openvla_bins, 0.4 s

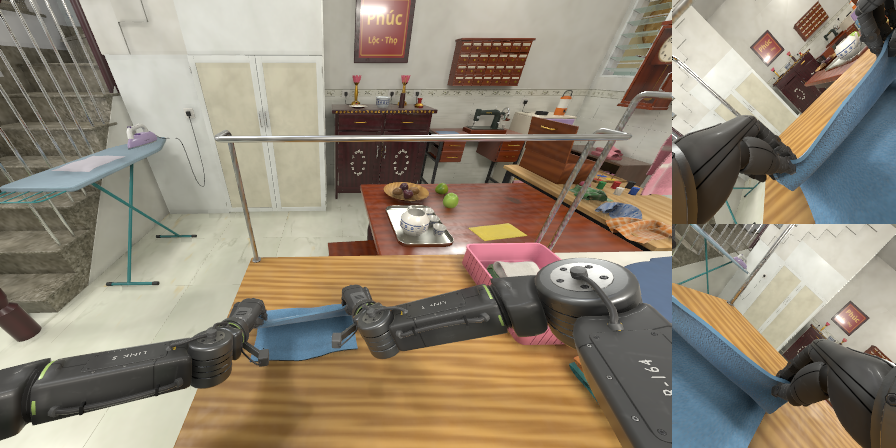R 29 217 642, -10 56 82, -22 -82 53, 0, tips 14 35 105, 19 44 106, 6 45 107, -11 38 102, -23 40 92. L -185 238 609, 3 55 84, -8 84 -54, 0, tips 12 -35 106, 19 -43 106, 2 -42 106, -11 -38 102, -23 -40 92. Base. Head 0 32. Camera 1382, 0 -85 -53

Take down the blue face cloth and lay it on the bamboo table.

129 150 123 144 124 131 0 128 128 128 128 128 128 128 128 128 128 128 128 128 128 128 129 150 123 144 129 127 0 128 128 128 128 128 128 128 128 128 128 128 128 128 128 128 128 128 128 128 128
